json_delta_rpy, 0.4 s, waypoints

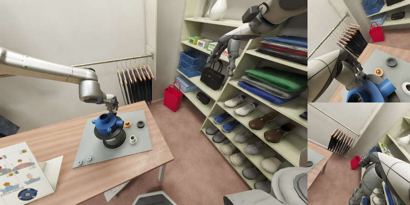R 499 -324 527, 0 0 -100, 100 0 0, 104, tips 9 -10 133, 25 112 135, 7 113 135, -11 113 131. L 599 175 230, -6 5 -100, -98 20 7, 23, tips 15 -32 134, 26 -70 135, 6 -71 136, -11 -47 61. Base. Camera 138 -13 699, 73 -10 -68, -13 -99 0

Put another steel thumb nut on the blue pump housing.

{"right": {"position": {"x": 0.2, "y": 0.5, "z": 0.1}, "rotation": {"roll": -0.1, "pitch": -0.1, "yaw": 0.0}}, "left": {"position": {"x": -0.8, "y": -0.3, "z": 12.1}, "rotation": {"roll": -0.2, "pitch": 0.0, "yaw": 0.2}, "grip": 0.28, "thumb": {"thumb_x": -0.7, "thumb_y": 3.4, "thumb_z": 0.8}, "index": {"index_x": -0.8, "index_y": -2.6, "index_z": 0.1}, "middle": {"middle_x": 1.0, "middle_y": -2.0, "middle_z": 0.0}, "ring": {"ring_x": 0.0, "ring_y": 1.9, "ring_z": 9.1}}, "base": {"forward": -0.1, "left": -0.2, "turn_left": 0.0}}
